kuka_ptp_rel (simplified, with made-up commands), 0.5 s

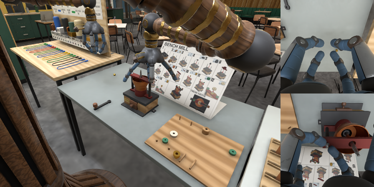R joints 39 62 -98 119 62 -96 35, 521 -54 969, 0 0 -100, 70 71 0, 13, tips 0 -17 163, 133 0 167, 0 16 162, -133 0 167. L joints 81 82 -101 128 77 -87 3, 501 391 1049, 0 0 -100, -71 71 0, 31, tips 0 25 179, 25 0 179, 0 -25 179, -25 0 178. Torso joints 460. Base. Camera -72 -517 1343, 64 57 -52, 67 -74 0

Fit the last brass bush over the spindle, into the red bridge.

R: PTP_REL {A1 -0.32, A2 1.15, A3 0.83, A4 0.71, A5 1.45, A6 -0.41, A7 0.73}
R: GRIP(18.9)
R: SET_index({index_x 7.2, index_y 0.0, index_z -5.3})
R: SET_ring({ring_x -7.8, ring_y 0.0, ring_z -5.8})
L: GRIP(30.5)
